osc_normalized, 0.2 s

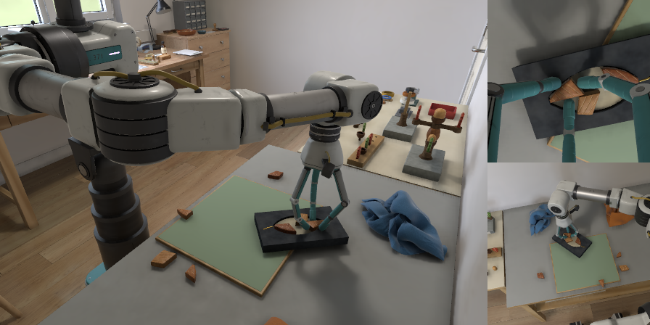R 594 97 42, 5 -8 -100, -100 5 -5, 24, tips 0 -18 200, 16 10 200, -16 10 199. Camera 754 -455 515, -46 73 -50, 85 53 0

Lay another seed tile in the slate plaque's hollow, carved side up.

[0.000, -0.004, 0.077, 0.000, 0.000, 0.000, 0.53, 0.000, -0.083, -0.002, 0.055, 0.031, 0.000, -0.056, 0.032, 0.000]
